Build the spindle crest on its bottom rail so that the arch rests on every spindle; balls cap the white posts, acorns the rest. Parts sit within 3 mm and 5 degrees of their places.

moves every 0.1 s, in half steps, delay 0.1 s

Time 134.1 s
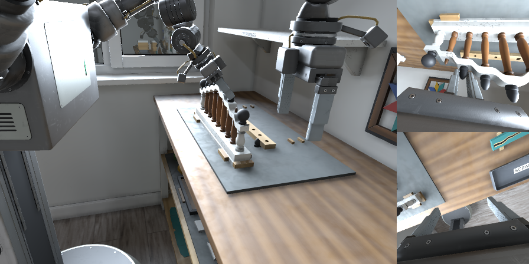C524 R540539349500600500507500400110e489459314 L526554442565576500500500600018e484467492

hold
hold
L500496500
L498474502
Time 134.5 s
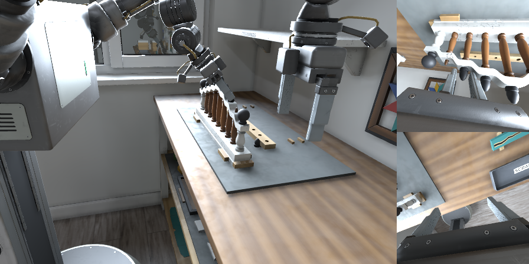C524 R541539349500600500507500400110e489459314 L526554442564577500500500600029e484467492

L500454502500498504500
L518476502498494514500e488486515
L540512503497490526500e507516511
L558544503496490534500e524540503
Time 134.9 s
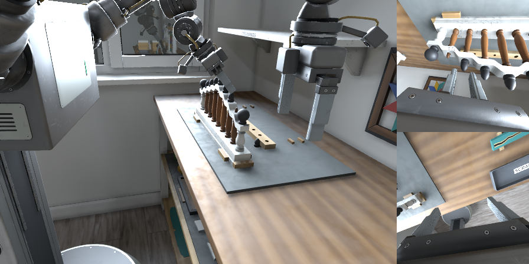C524 R540539349500600500507500400110e489459314 L528549442559581501497501600029e482466494

L564552504496490534500
L564556504496488532500
L560554501496488532503
L552556500496488532500
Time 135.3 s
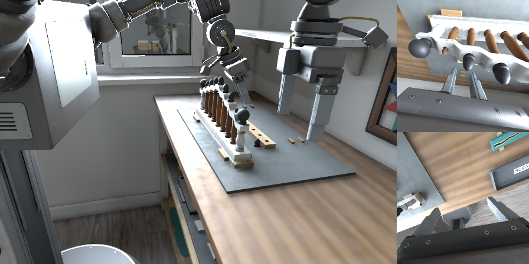C524 R541539349500600500507500400110e489459314 L543562443535594502488502599029e489476491

L546560502496488532500
L534566500496488532500
L522570501496488532500
L510570499497490528500
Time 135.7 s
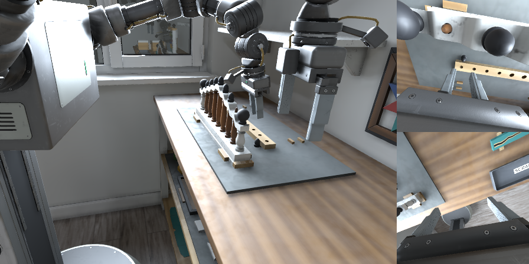C524 R541539349500600500507500400110e489459314 L550575443511599501479502598032e496488479

L502562500497490524500
L500538500498494514500
L500512500
hold
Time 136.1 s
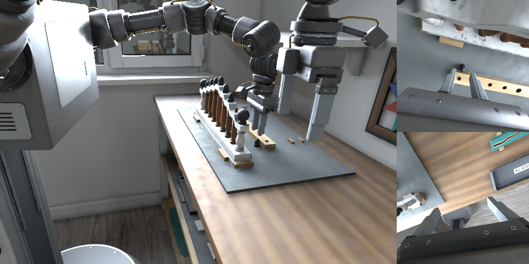C524 R541539349500600500507500400110e489459314 L551584443500600499474500597032e498496473

hold
L500520500
L502544500
L500556502
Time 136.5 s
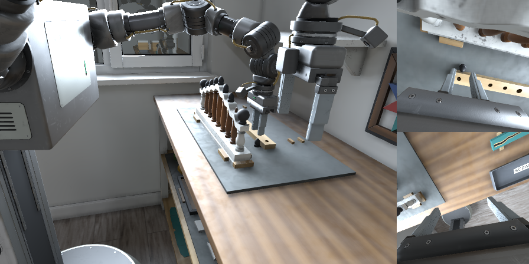C524 R540539349500600500507500400110e489459314 L550587443500600499475501597032e499499473

L500550502
L500532502
hold
hold
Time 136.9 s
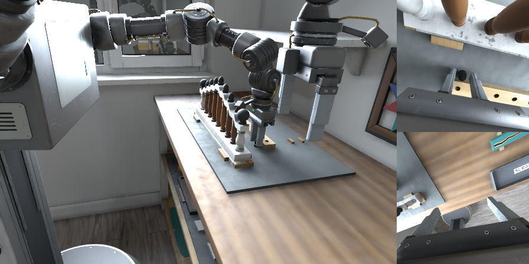C524 R541539349500600500507500400110e489459314 L550595444500600500475500597032e499504472

L500498500500500500468
hold
hold
hold
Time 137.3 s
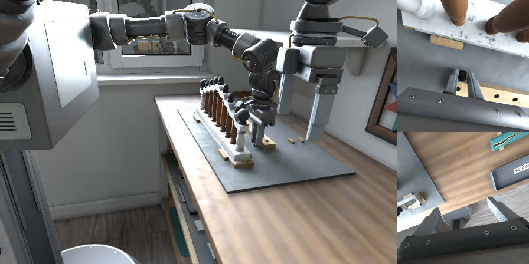C524 R541539349500600500507500400110e489459314 L550595444500600500475500597019e499503472

L498494500
L496464498
L497432496500498500500
L491422491500484500500
